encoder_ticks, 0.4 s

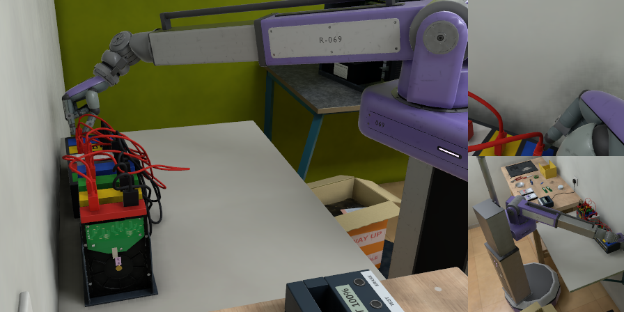R joints 63 79 257 49 -67 -48, 534 -599 106, 24 38 -89, 92 -37 9, 0, tips 15 36 122, 16 61 122, 7 33 70, -8 29 64, -17 31 57. Torso joints 705. Base. Camera 914 566 604, -52 -74 -43, -82 57 2
2765,2952,257,2611,1282,1498,0,15,36,122,16,61,122,7,33,70,-8,29,64,-17,31,57,705,0,0,2048

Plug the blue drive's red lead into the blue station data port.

2779,2933,247,2691,1304,1422,0,17,54,114,19,43,116,7,33,70,-9,29,63,-16,31,58,705,0,0,2048
